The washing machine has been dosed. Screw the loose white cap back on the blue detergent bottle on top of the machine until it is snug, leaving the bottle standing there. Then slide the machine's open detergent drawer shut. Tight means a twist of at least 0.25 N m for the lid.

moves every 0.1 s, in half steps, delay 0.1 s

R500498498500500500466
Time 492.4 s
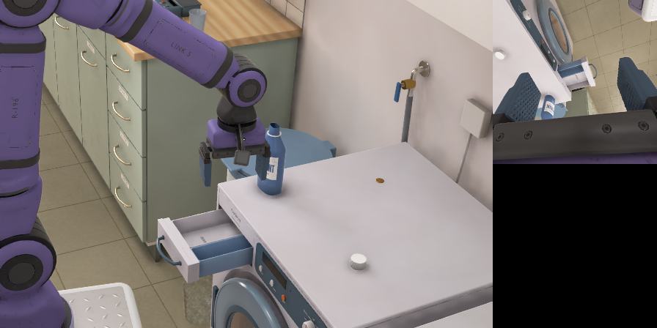C532 R509705563501600499404500472094e427603526

R504504501500498500500
R514514509500494500500
R531526520500490500500
R549540531500484500500
R561554541500478500500
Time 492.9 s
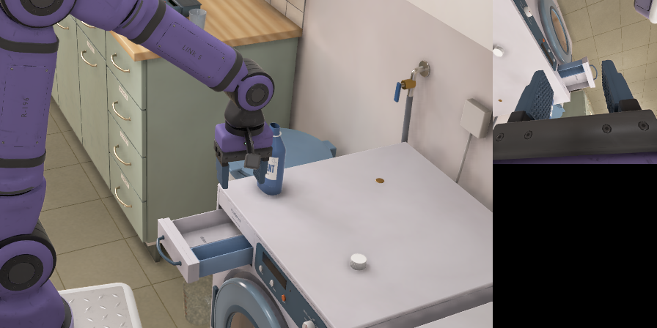C532 R517712569500600499407500463060e436605531

R568560545500476500500
R571564549502478500500
R573564548502478500500
R573564548502476500500
R573564550502476498500
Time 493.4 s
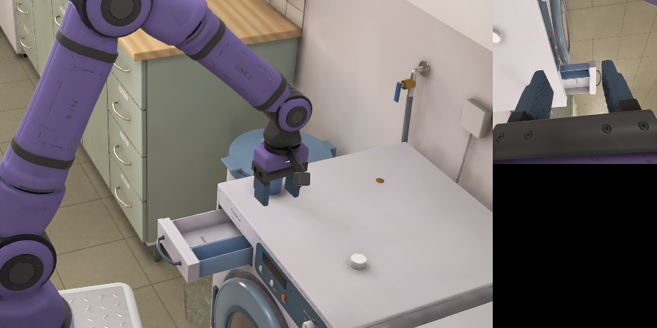C532 R535729581500600500416499445060e462615545

R573564548500478498500
R575564548500476500500
R573564548502476500500
R571562549502478498500
R573564550502478498500
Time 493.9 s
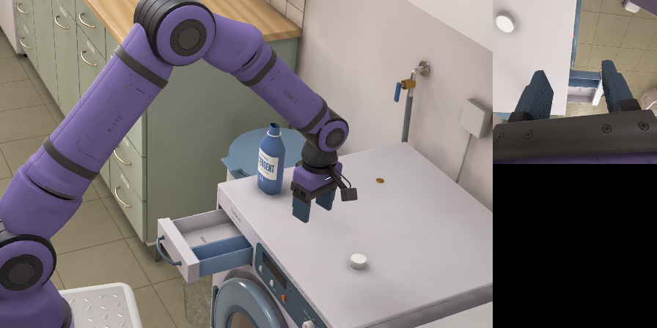C532 R555746595500600499430499429060e484631556

R573562550502476500500
R573564548502476500500
R571566547500476498500
R566570546502478498500
R564574544502478500500
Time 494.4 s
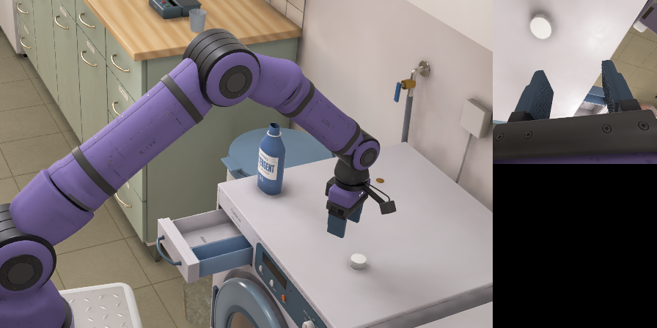C532 R575765609500600500447500415060e503655564

R558574535502478500500
R549574533502478498500
R535558523500482498500
R521542514500488500500
R511520504502494500500
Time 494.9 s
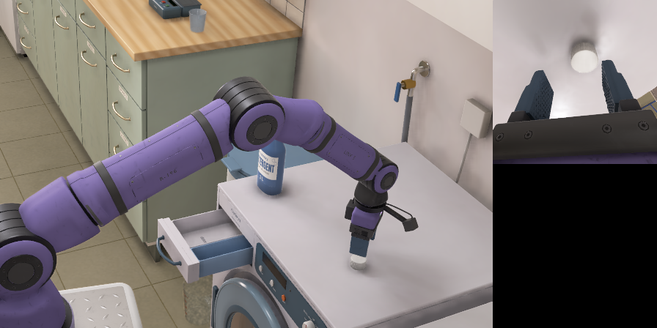C532 R587783617499600499463499407060e513677569

R504506499
hold
hold
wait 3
R497494496
hold
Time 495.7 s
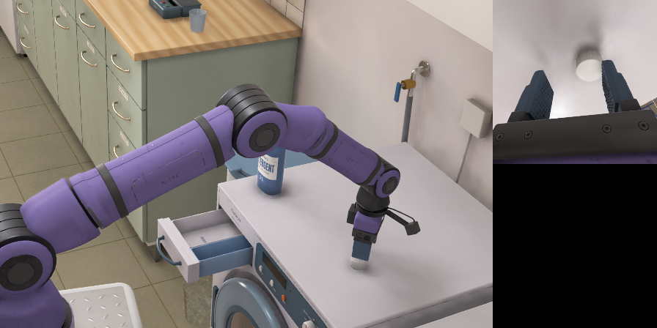C532 R587784617500600500464500407060e514678569

hold
hold
R492498489
R486504480
R485518478
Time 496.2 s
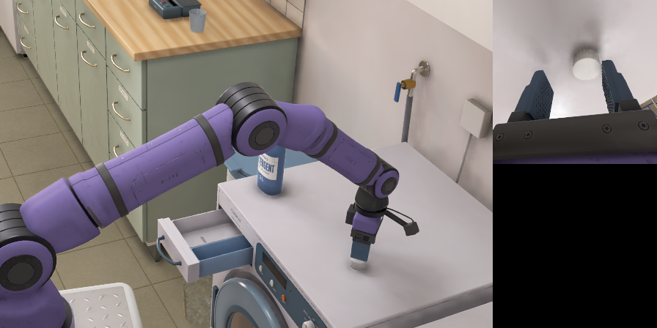C532 R586785615500600500464500407060e513676568

R489532484
R494534489
R497526495
R498514498
hold
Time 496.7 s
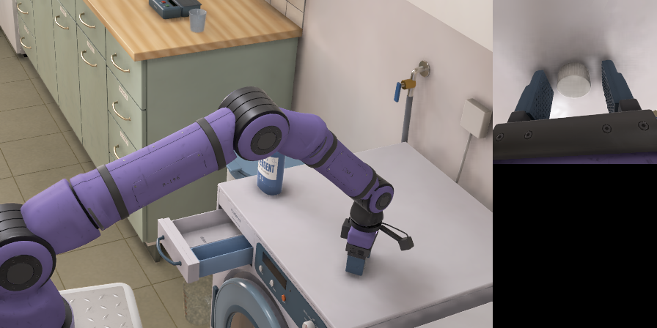C532 R584792613500600500464500407060e515679568

hold
hold
R500496498500500498460
R500496498500500498460
R498496498500500500460
R499498496500500500461
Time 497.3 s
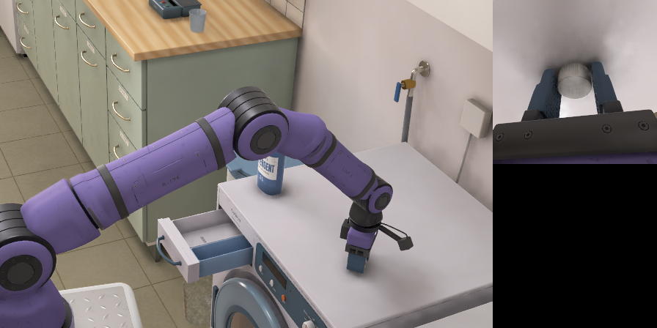C532 R584792613500600500464500407034e515679569

hold
hold
R498490498
R498474498
R493454507500496500500
R482438524500492500500
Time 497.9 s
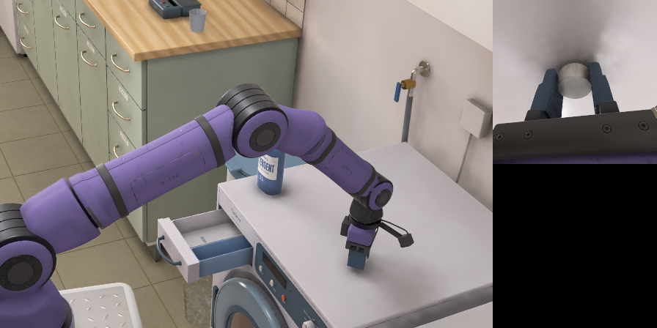C532 R584787614500600500465500406034e513676568

R468430543500486500500
R457426558500480502500
R454430564500476502500
R451428571500474500500
R449428571500474500500
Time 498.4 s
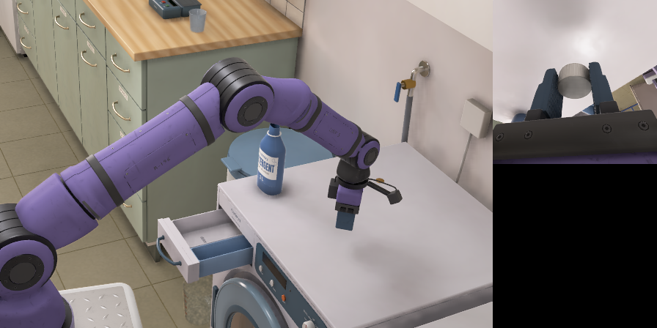C532 R572767632500600499485499401034e505665573

R449426571502476500500
R450430567502476500500
R451428569500476500500
R449432571500476500500
R448434574500476500500
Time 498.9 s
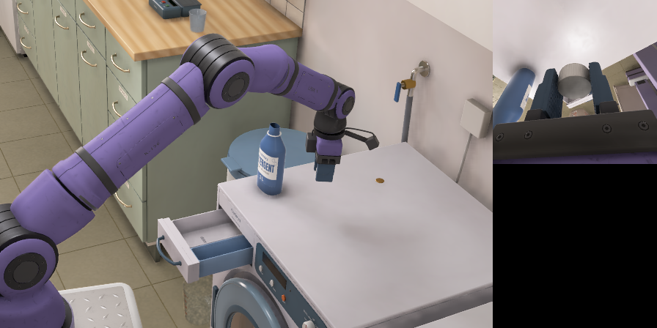C532 R560750649500600500506500400034e496658579

R444442577500474500500
R443450579500474500500
R441462581500476502500
R438472586500476502500
R441484583502476500500
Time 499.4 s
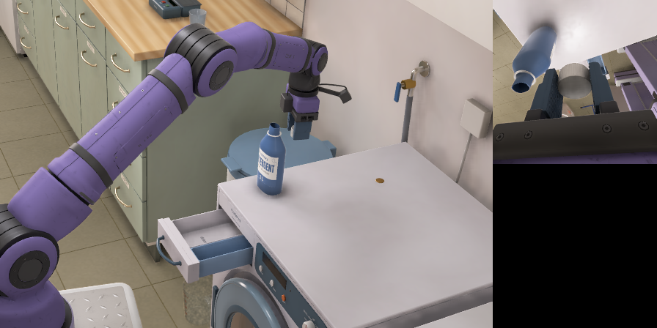C532 R545739672500600499529499404034e489660590

R444492579502476500500
R455498562500478500500
R468500541500484500500
R482500522502492500500
R493498506
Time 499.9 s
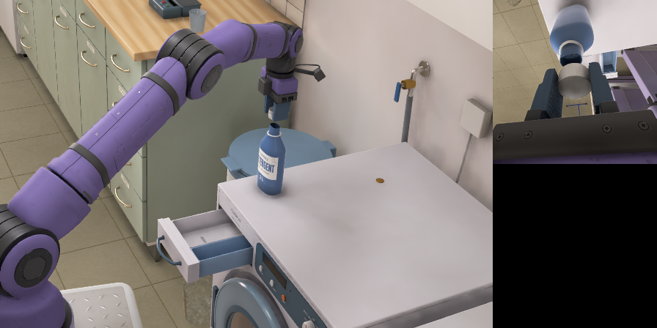C532 R535739687500600500544500410034e485666599

hold
hold
hold
R500496498
R500498498
R502508498
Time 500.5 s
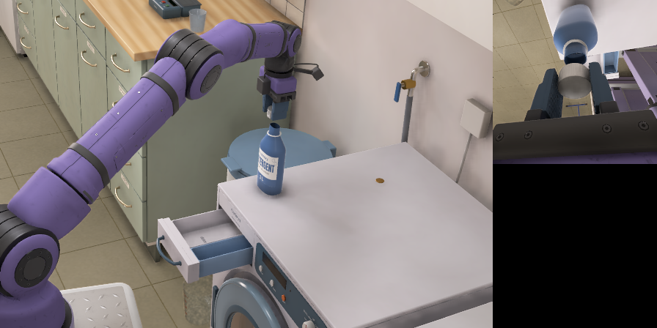C532 R535739688500600500544500410034e484666599

R504520497
R504526497
R502524498
R500518498
R497512496
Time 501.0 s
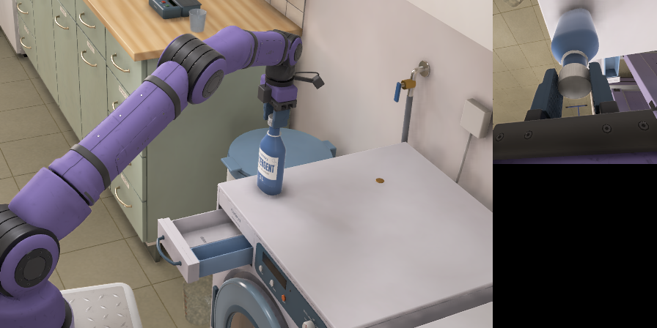C532 R536745688500600500544500410034e486669600

R497504496
hold
hold
R500506498
R500514498
R500516498
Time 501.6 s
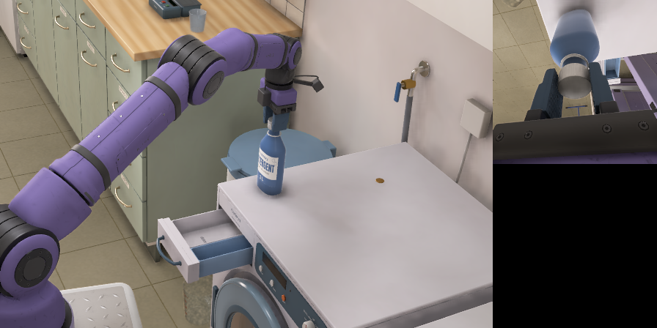C532 R536748688500600500544500410034e486670600

R497512496500502500500
R497510496500522500500
R497510496500548500500
R499512496500576502500
R499514496500596502500
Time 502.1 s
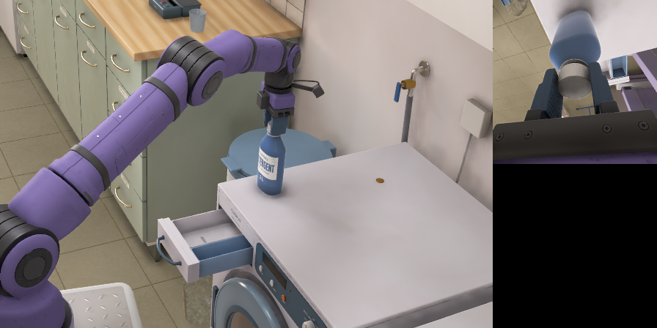C532 R536749688501600500521500402034e484670602

R499514496498604500500
R497516496498608500500
R499516496500610500500
R499518496498608500500
R499520494498606502500
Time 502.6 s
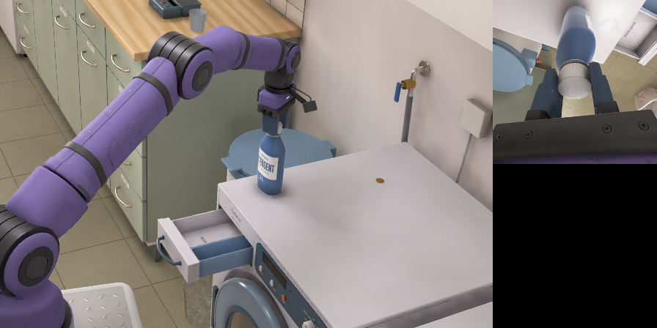C532 R536749688501600500431501427034e479670606

R501520494500608500500
R499522494498608500500
R499522494498608502500
R499524494498608502500
R499524494498608502500
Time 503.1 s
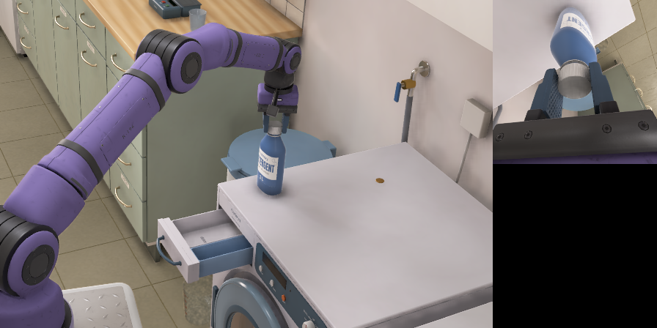C532 R536749688501600500401501517034e473670610

R499526494498610502500
R499526494498608502500
R499528494498606502500
R499528494498608502500
R499530494498606502500
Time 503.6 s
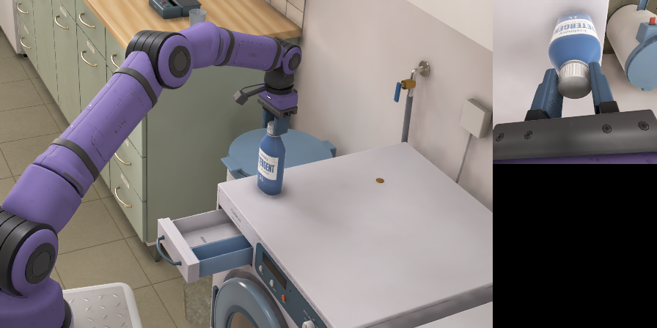C532 R536750688501600500461500592034e468672614

R499532494500608502500
R499532494500610502500
R499532494498608502500
R499534496500598502500
R499534496500590502500
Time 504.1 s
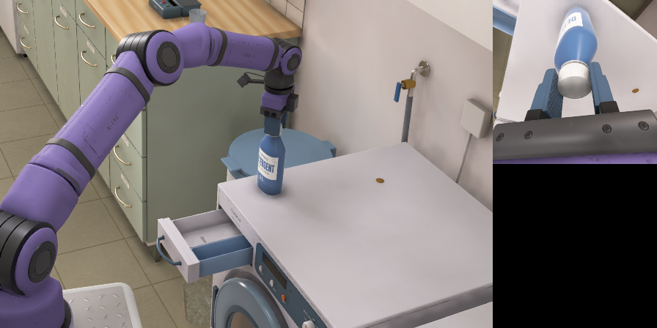C532 R536750688501600500555500584034e463674617

R499534496500574502500
R499534496500558502500
R499534496500546502500
R499534496500538502500
R499534496500530502500
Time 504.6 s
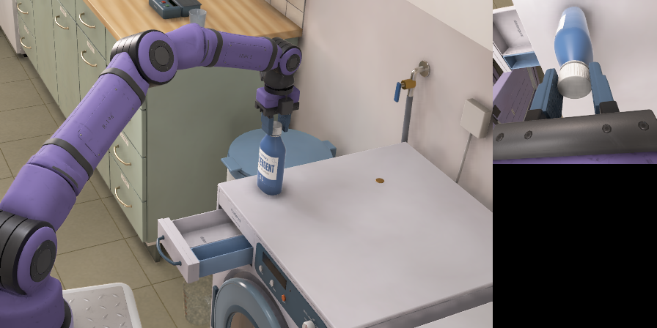C532 R536750688501600500591499541034e461675619

R499530496500522502500
R497518496500514502500
R497504496
R497500496
hold
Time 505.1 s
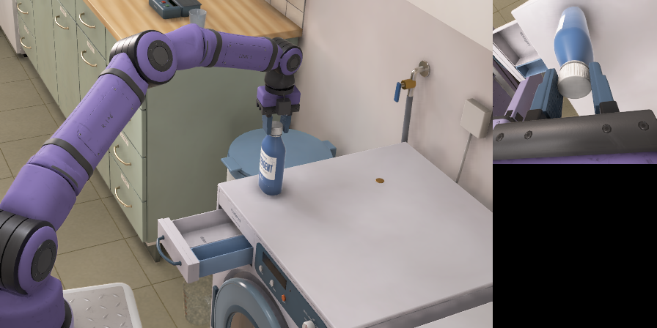C532 R536750688500600500596500529034e461675619

hold
R497500496500500502540
R497500496500500502540
R497498496502500500540
R497496496502500500528
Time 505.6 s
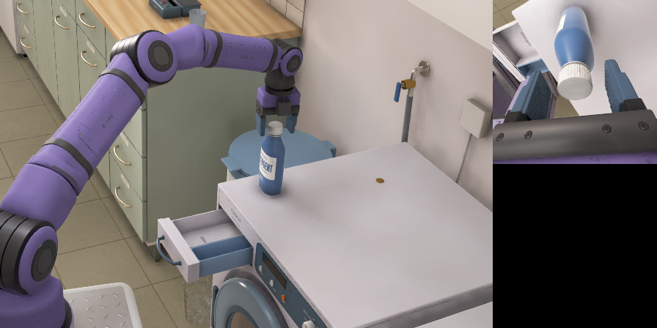C532 R536750687500600500596500529085e461675619

hold
hold
R500488498
R500474498
R495454495
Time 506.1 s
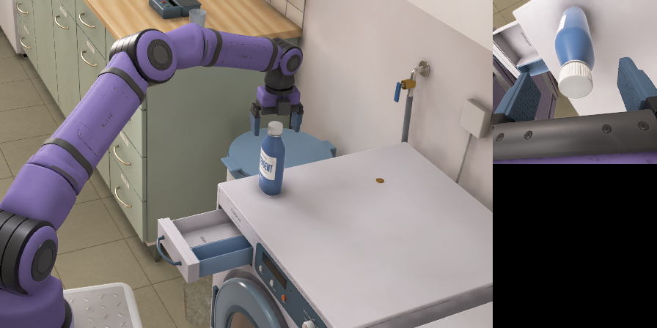C532 R536748687500600500596500529094e461674619

R484436489
R465438477498494500500
R443460462498488498500
R429484453498478498500
R423500450496470499500
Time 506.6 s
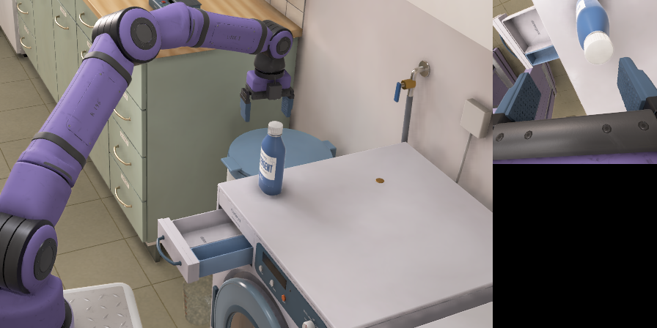C532 R525737681501600499593500537094e449658614

R427514450493466497500
R429522451495464497500
R429528451495464497500
R432534455495464497500
R432540457495464497500
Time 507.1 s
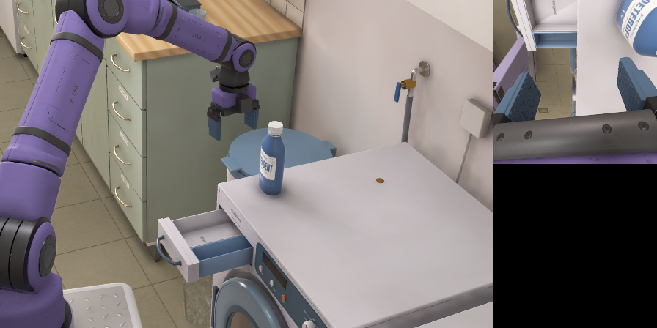C532 R505745668504600495575500566094e436645609

R436540456495464495500
R436542458497464495500
R436544458497464496500
R440546457497466496500
R439546459497464495500
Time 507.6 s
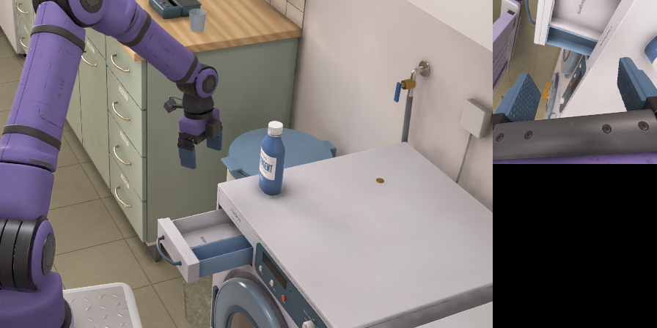C532 R488757658510599495549500587094e428639605

R439546459497464495500
R437546460497464495500
R439548459499464496500
R441548461499464496500
R443552462499464494500
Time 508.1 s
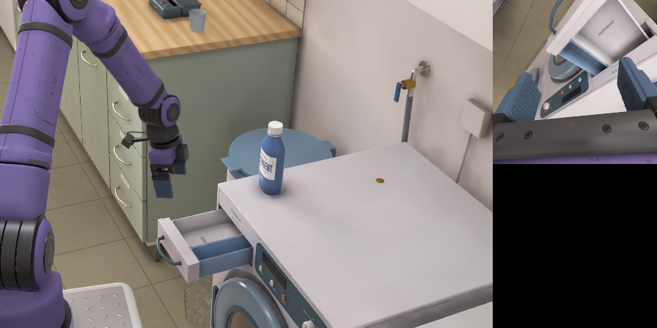C532 R472771647516599498516500599094e422638604

R448558466499464494500
R453566469499464494500
R460570473501466496500
R467576478501464496500
R476580482501464494500
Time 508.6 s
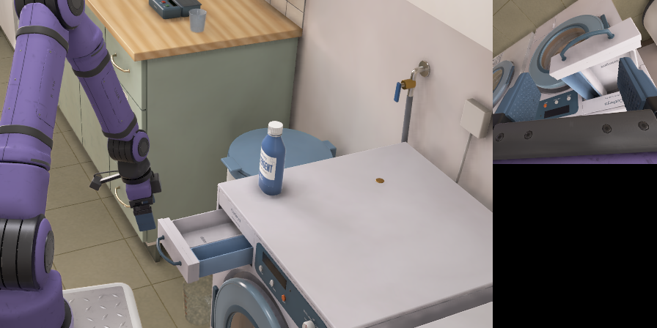C532 R460790640521598504482500598094e420646611

R481580487501466496500
R490578492501468496500
R499568496501474496500
R500550498502482498500
R502526498502490500500
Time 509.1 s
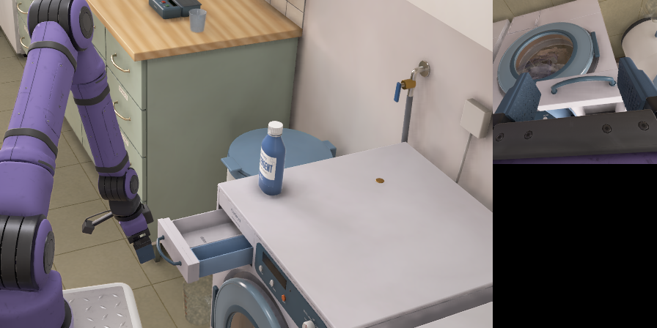C532 R458810639523597511456501590094e422661622

R500508498
hold
hold
hold
R504504499500500500460
R508512500500500500460
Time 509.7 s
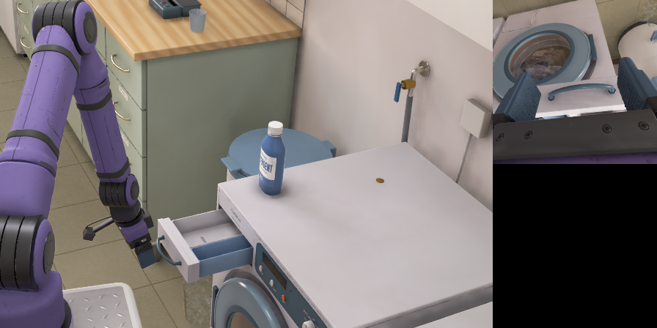C532 R458811639523597511455500589093e423663623

R513520502500500500460
R517526505500500500460
R526532509500500500460
R535532513502500500478
R547520519
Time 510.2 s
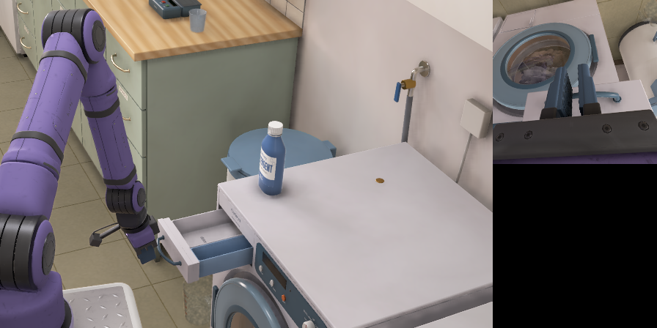C532 R463819641523597511455500589000e429671626

R554508526500500500500
R561500530
R563498530
R561498530
R561498530
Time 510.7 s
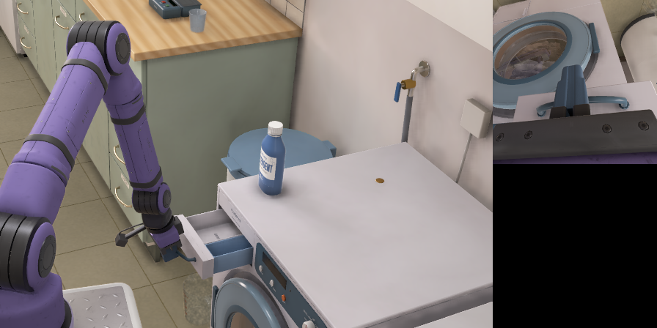C532 R479821649523597511455500589000e442674625

R562498532
R562498532
R561496530
R557496527
R550496525
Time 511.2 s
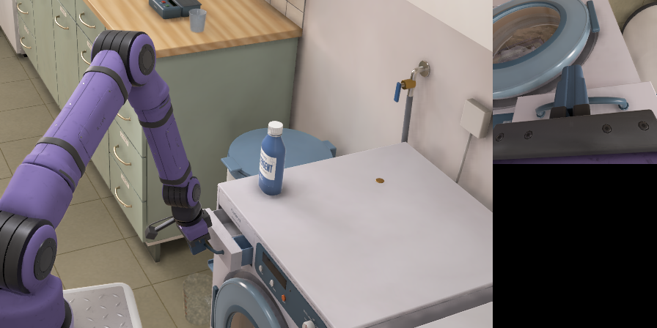C532 R496821657523597511455500589000e454678623

R541496520
R532496516
R527498513
R520498510
R518498509
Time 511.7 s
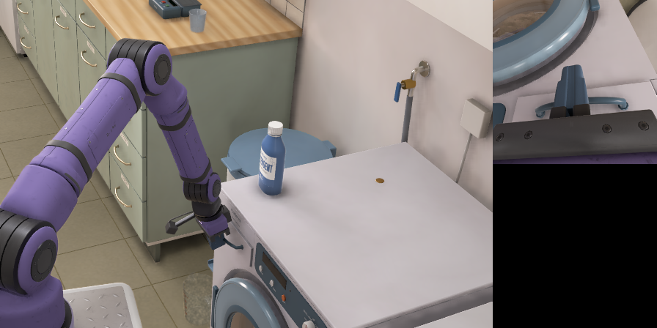C532 R505821662523597511455501589000e460681622

R516498509
hold
hold
R505498503502500500540
R491496496502500500540
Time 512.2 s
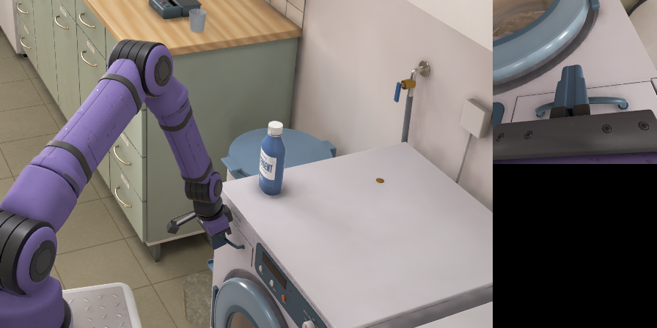C532 R505821663523597512455500589010e459681622

R471486477500500500540
R447474468500500500540
R443458469500500500540
R448450474500500500523
R463456481
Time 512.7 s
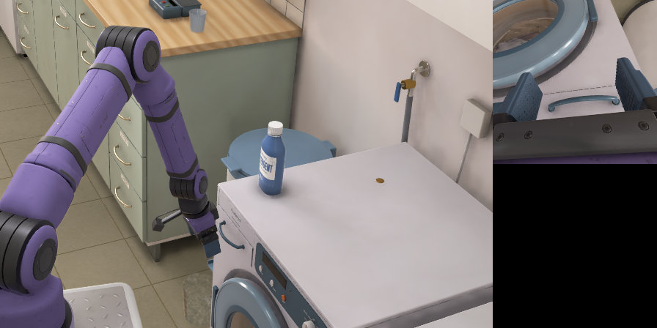C532 R494814656523597512455500589094e451670621

R477470486
R488484492
hold
hold
hold
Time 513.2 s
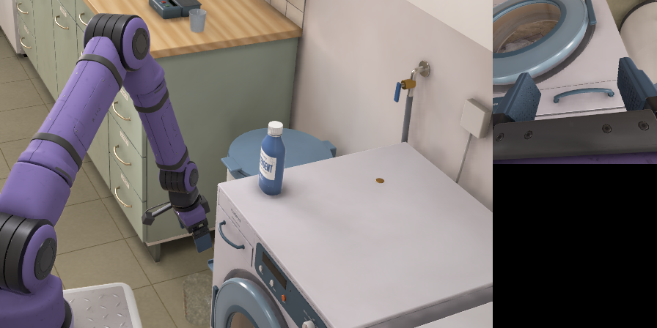C532 R491810655523597512455500589094e448666620

hold
hold
hold
hold
hold
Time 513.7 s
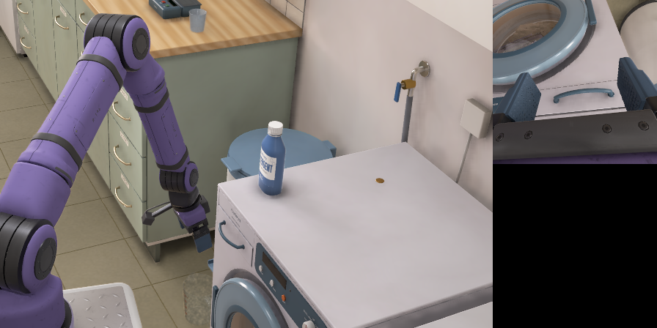C532 R491810655523597511455500589094e448667620

hold
hold
hold
hold
hold
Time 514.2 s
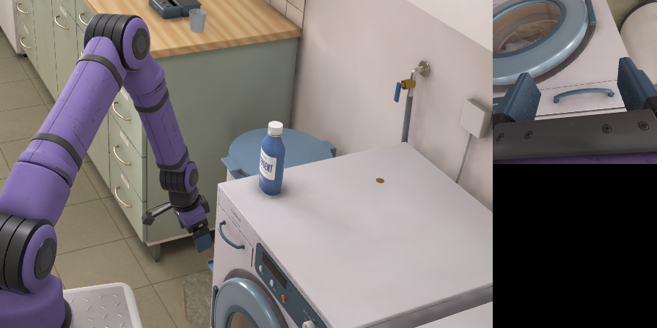C532 R491810655523597511455500589094e448667620

done
